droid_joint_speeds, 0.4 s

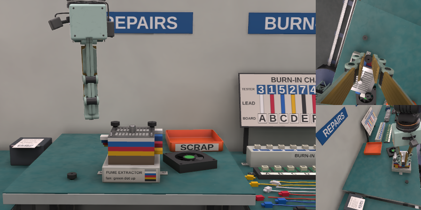R joints 24 45 95 0 42 -37, 784 -329 167, -2 1 -100, 23 -97 -1, 22. Torso joints 163. Base. Camera 613 602 334, 1 -99 -17, -100 -1 0

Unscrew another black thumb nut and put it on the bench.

[-0.02, 0.28, -0.28, 0.01, -0.01, 0.33, 0.89, 0.000, 0.000, 0.000, 0.000]
